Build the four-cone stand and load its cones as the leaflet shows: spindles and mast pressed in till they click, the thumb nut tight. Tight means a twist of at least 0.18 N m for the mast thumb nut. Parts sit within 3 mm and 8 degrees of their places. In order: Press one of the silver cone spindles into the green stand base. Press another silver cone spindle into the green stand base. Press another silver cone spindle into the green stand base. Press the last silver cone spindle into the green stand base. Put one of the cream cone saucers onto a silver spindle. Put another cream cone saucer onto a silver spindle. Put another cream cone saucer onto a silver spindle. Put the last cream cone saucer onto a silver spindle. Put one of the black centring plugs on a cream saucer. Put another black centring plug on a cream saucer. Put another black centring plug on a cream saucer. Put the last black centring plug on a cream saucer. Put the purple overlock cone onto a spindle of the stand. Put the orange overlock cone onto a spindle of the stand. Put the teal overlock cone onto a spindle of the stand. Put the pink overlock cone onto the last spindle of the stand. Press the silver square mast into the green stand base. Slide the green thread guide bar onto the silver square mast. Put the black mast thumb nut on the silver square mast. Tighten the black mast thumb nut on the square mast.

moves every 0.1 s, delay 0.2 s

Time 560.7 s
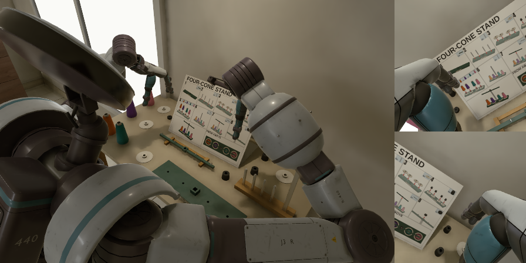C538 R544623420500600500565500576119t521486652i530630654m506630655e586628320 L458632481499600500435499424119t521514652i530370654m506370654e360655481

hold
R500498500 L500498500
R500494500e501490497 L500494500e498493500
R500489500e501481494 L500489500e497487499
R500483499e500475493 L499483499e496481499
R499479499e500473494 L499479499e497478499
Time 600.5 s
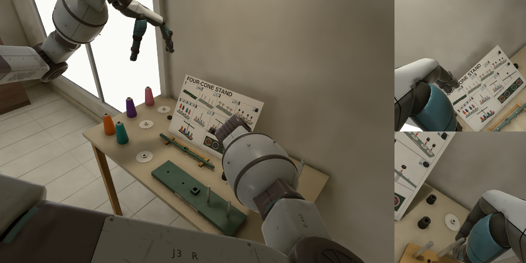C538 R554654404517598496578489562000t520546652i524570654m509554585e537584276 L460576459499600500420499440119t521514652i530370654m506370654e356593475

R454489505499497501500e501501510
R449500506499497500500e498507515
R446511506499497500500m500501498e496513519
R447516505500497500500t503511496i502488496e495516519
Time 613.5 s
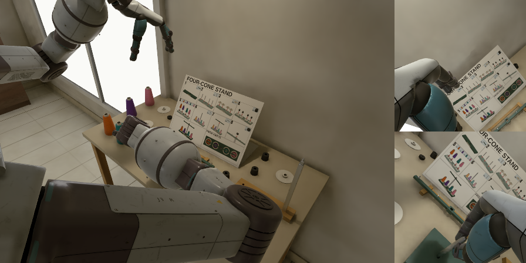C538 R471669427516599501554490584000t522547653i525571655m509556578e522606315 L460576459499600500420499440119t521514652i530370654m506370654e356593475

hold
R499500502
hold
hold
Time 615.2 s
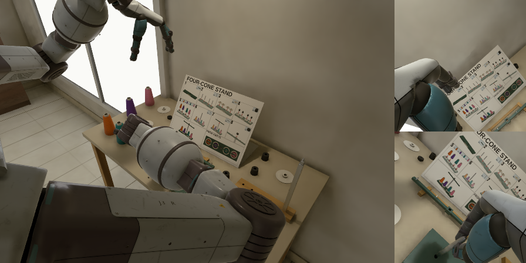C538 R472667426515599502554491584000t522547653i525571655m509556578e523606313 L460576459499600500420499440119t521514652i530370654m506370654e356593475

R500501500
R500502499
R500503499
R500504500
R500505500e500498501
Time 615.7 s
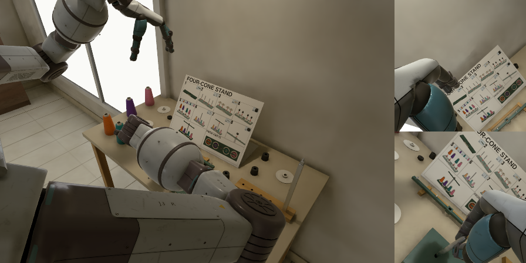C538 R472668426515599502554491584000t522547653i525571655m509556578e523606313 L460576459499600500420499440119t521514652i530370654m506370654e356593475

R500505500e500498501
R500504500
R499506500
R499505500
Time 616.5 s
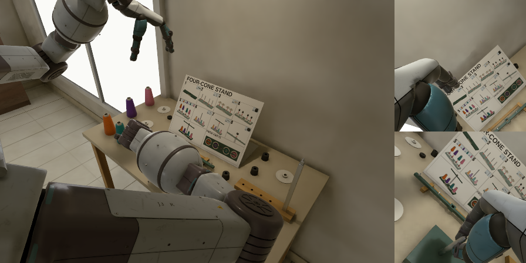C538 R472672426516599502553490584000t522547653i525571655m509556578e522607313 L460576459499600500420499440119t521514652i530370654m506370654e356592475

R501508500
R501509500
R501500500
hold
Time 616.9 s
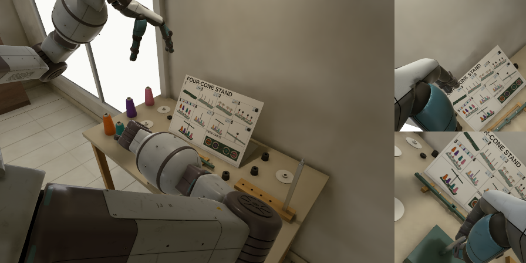C538 R472672426516599502553490584000t522547652i525571655m509556578e521608313 L460576459499600500420499440119t521514652i530370654m506370654e355592474

Rt501514495
hold
hold
hold
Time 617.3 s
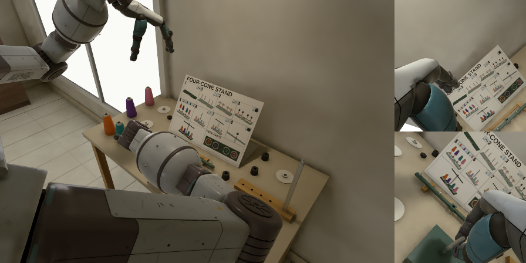C538 R472672426516599502553490584000t522547653i525571655m509556578e522608312 L460576459499600500420499440119t521514652i530370654m506370654e356592475

Rt501508498i501493498
R501500500t500499500i500499500
Ri500501500
hold
Rt500500499i500501500
R500499500t500499500i500501500
R500492500t500495500i499505500m500500501
R500485501t500490501i499509500m500500502
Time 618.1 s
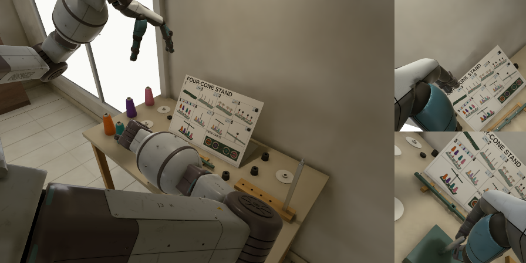C538 R472672426516599502553490584000t522544653i525573655m509556578e522608312 L460576459499600500420499440119t521514652i530370654m506370654e356592475

R500481501t500490500i499509500m500499509
R500483500i499506500m500499506e504491504
R500489499t500497500m500499509e503493504
Rm500498505e501497502
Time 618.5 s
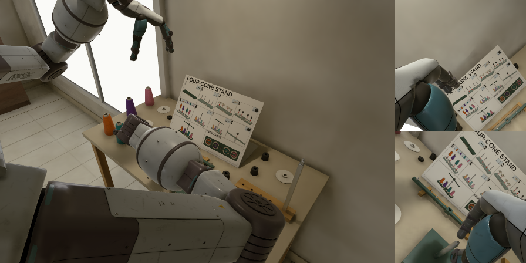C538 R472666426516599502553490584013t521535653i524582655m509555584e522606313 L460576459499600500420499440119t521514652i530370654m506370654e356592475

Rm500499504
Rm500500503
hold
Rt500495501i499507501
Rt499481503i498522503
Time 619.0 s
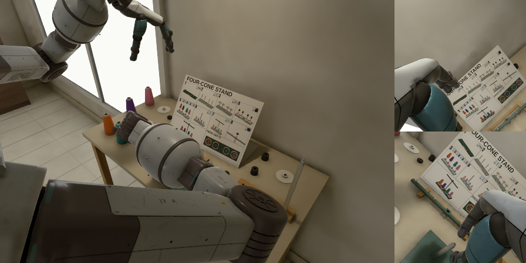C538 R472664426516599502553490584015t521533653i523583655m509553592e523604313 L460576459499600500420499440119t521514652i530370654m506370654e356592475

Rt500470502i498532501m499501500
Rt501462497i500536496
Rt501472496
Rm500500501
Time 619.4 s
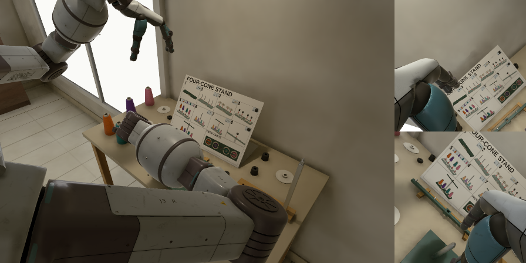C538 R472664426516599502553490584054t521509656i521611657m508554592e523604313 L460576459499600500420499440119t521514652i530370654m506370654e356592475

Ri500504499
hold
hold
R496494504500500501500t500501500i500498500
R492491508500499502500t500504501i500495501
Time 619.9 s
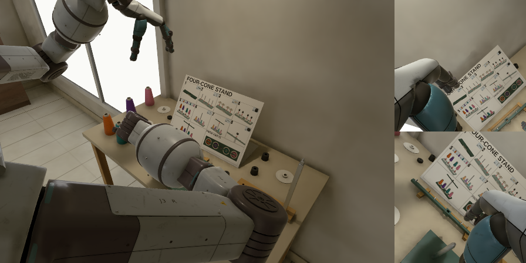C538 R472664426516599502553490584085t522487652i522630653m508554593e523604313 L460576459499600500420499440119t521514652i530370654m506370654e356592475

R483496517501497505500t500507501i500493502
R474506525502496507500t500510501i500491501e488507517
R467516531502495509500t500511501i500490501e484512521
R466521533502494511500t500511500i500490500e481515520
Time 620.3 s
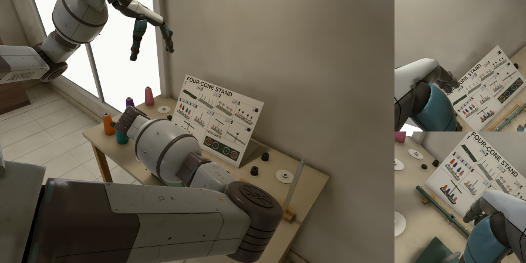C538 R467662431511599503551492586076t522492653i522623654m508554593e522605316 L460576459499600500420499440119t521514652i530370654m506370654e356592475

R466528532502494511500t500510500i500490500e479519516
R469529531503494511500t500510500i500489500e479519514
R471533527503494511500t500509497i500489494e480520510
R476535523503495511500t500510490i501490488e481520506
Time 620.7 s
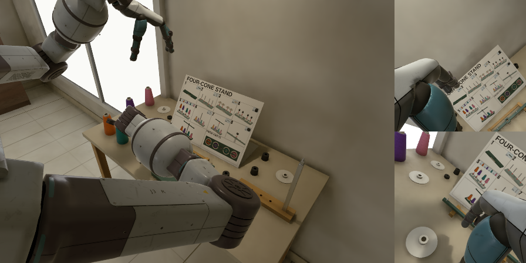C538 R453672445496600505545497589055t522506654i522609655m508554593e514610325 L460576459499600500420499440119t521514652i530370654m506370654e356592475

R485531515503496508500t501510486i502491484e486516501
R493524507502498505500t502509483i502492487
R498515501t502507489i502491493
Rt501508494i501497497
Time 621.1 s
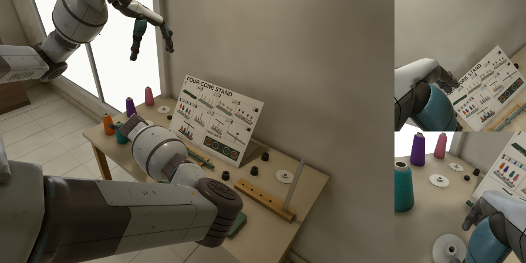C538 R444685454483598507539500592033t523520642i524594640m508554593e507617329 L460576459499600500420499440119t521514652i530370654m506370654e356592474

Rt500504498i500497499
Rt500501500i500498500
hold
R500503500t500503500i501496500
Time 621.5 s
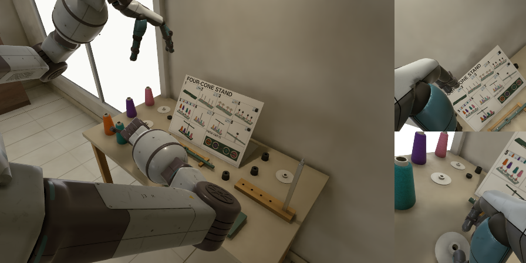C538 R443687454482598508539500592023t524528633i525588635m508554593e506619329 L460576459499600500420499440119t521514652i530370654m506370654e355592474

R499508500500499500500t500505500i501495500
R499513500
R499514500501500501500t500503500i500498500
R500512500501500501500t500502500
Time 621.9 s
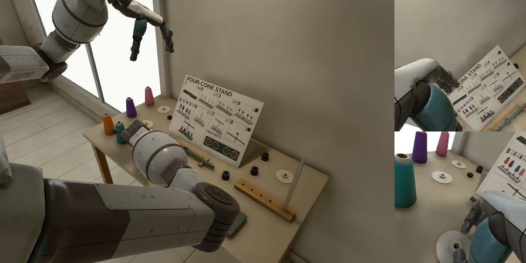C538 R443689454482598508538500592017t524531633i526583635m508554593e505620328 L460576459499600500420499440119t521514652i530370654m506370654e355592474

R500507500t500502500
Rt500500499i500498499m500500499
Rt500499500i500499500
Rt500501500i500501500
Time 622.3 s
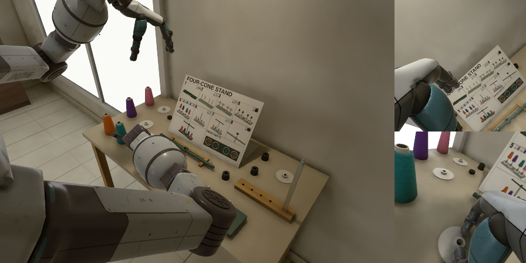C538 R443693454481598508538499593014t524534634i526582635m508554593e504622327 L460576459499600500420499440119t521514652i530370654m506370654e355592474

Rt500502500i500498500
Rt500505500i501495500m500500501
hold
R500501500t500504500i501495500
Ri500495500
Ri500495500
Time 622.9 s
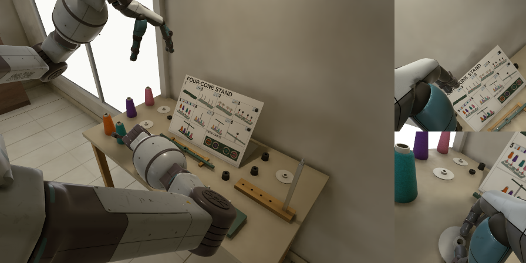C538 R443693454481598508538499593008t525537633i527577635m508554593e504622327 L460576459499600500420499440119t521514652i530370654m506370654e355592474

Rt500498499i500499499m500500499
Rt500501498i500499498m500500497
Ri500499499m500499496
Rt500503499i500497499m500500496
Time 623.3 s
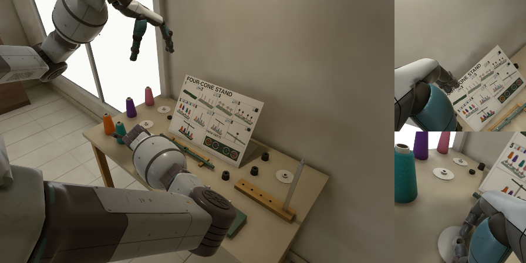C538 R443693454481598508538499593005t524538633i527574635m508554593e504622327 L460576459499600500420499440119t521514652i530370654m506370654e355592474

Rm500500496
Rm500500496
Rt500503499m500500496
Rm500500496
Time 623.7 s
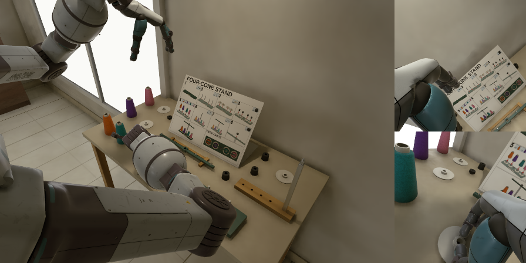C538 R443694454481598508538499592005t524538633i527573634m508554588e504623327 L460576459499600500420499440119t521514652i530370654m506370654e355592474

R500496500m500500497
R500487499m500501497e506493502
R502475499e510487502
R505461497e515482501
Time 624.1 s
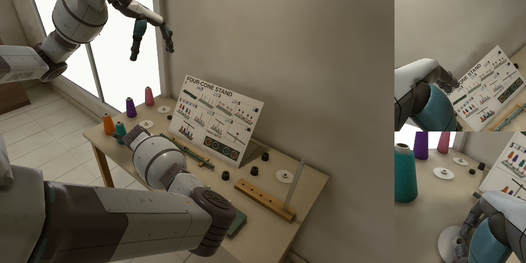C538 R443693454481598508538499593005t524538633i527573634m508554583e504622327 L460576459499600500420499440119t521514652i530370654m506370654e355592474

R509452493e520478497
R516451485e525476490
R523455479e528475482
R531463473e529475472
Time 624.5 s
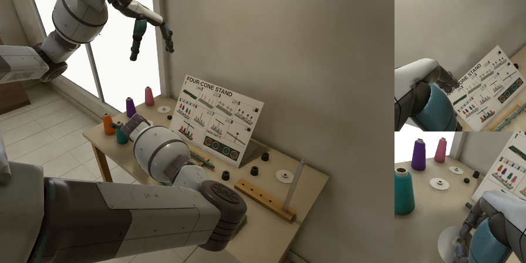C538 R445678452481598509538499592006t524538633i527573635m508555581e510616327 L460576459499600499420499440119t521514652i530370654m506370654e355592474

R537471468e529477464
R541479464e528479458
R542486463e526482454
R543490463e522482451
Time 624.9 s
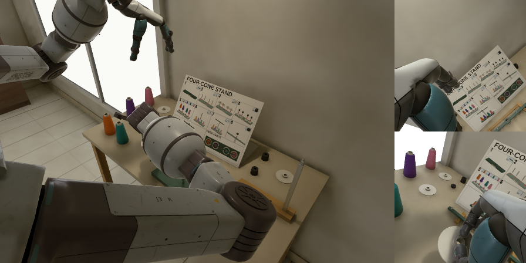C538 R456662442482598509538498592006t524538633i527573635m508555581e521606316 L460576459499600500420499440119t521514652i530370654m506370654e355592474

R544493462499500500500e519482449
R544497461e516482448
R543500461e513482448
R543501462e510482449
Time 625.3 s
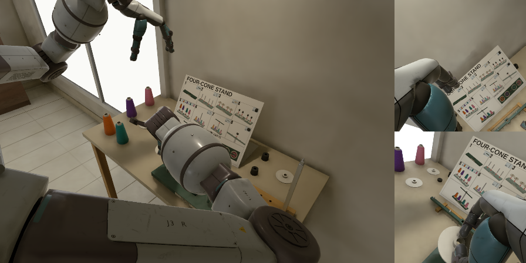C538 R474657426482598509538499592006t524538633i527573635m508555581e531599295 L460576459499600500420499440119t521514652i530370654m506370654e355592474

R543502462e508481450
R542504462e505482450
R542504463e502482452
R541505464e500482455
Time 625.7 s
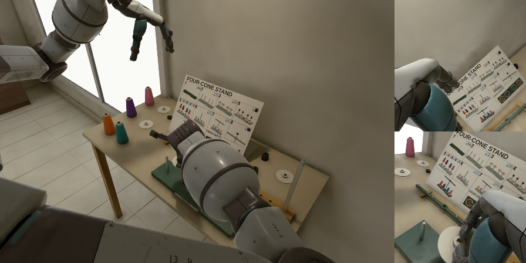C538 R492658409482598509538499592006t524538633i527573635m508555581e535591273 L460576459499600499420499440119t521514652i530370654m506370654e355592474

R537508467e499485462
R528509476
R517508485
R507505494
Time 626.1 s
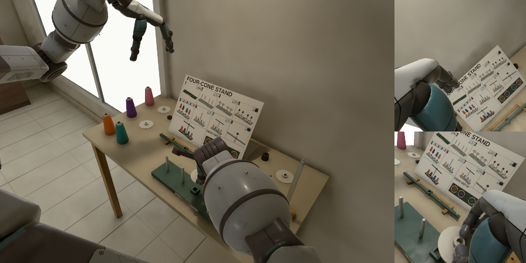C538 R508660393482598509538499592006t524538633i527573635m508555581e535584254 L460576459499600499420499440119t521514652i530370654m506370654e355592474

hold
hold
hold
R501502499
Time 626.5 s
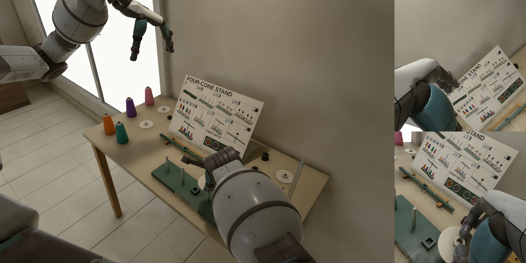C538 R513662390482598508538499593006t524538633i527573635m508555581e534583250 L460576459499600500420499440119t521514652i530370654m506370654e355592475

R501505499501500499500
R501509499
R500511500
R500513500
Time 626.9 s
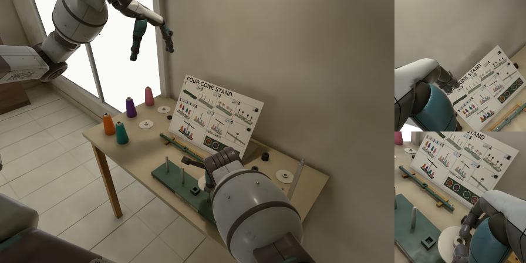C538 R513663389482598509538499592006t524538633i527573635m508555581e534584250 L460576459499600500420499440119t521514652i530370654m506370654e356592475

R500517500
R500523500
R500529500e497512505
R500533500e496513505
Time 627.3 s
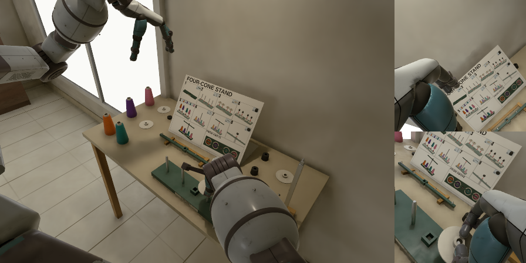C538 R513668389483598509538498592006t524538633i527573635m508555581e533587250 L460576459499600500420499440119t521514652i530370654m506370654e356592475

R500532500
R500529499
R500523499
R500512500
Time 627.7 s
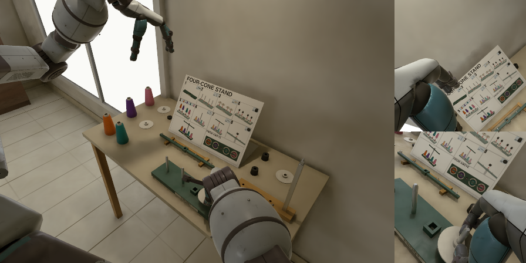C538 R513681389482598509538498593006t524538633i527573635m508555581e531592252 L460576459499600500420499440119t521514652i530370654m506370654e355592474

R500504500
Rt501503499i500497499
hold
R500500500t501503500
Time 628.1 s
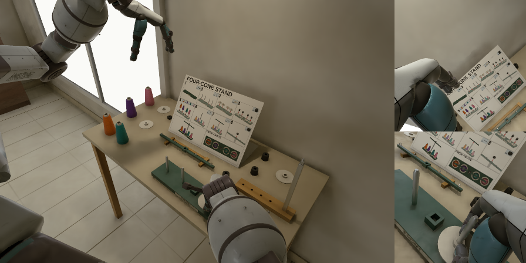C538 R513688389483598509538498593006t524538633i527573635m508555581e530596253 L460576459499600500420499440119t521514652i530370654m506370654e355592474

Rt500501500i500499500
R500499500t500499500i500501500
hold
Rt500498500i500502500
